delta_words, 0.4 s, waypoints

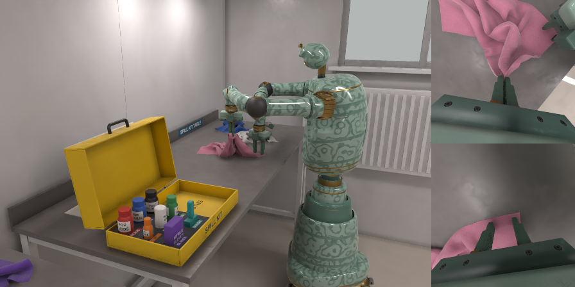R 232 650 1949, 0 100 0, 72 0 -69, 38. L 79 523 1851, 0 100 0, 97 0 -26, 3. Base. Camera 667, 0 30 96, 100 1 0

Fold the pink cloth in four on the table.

R down 2 close 8 L right 0 tipaway 0 close 2 B500500500
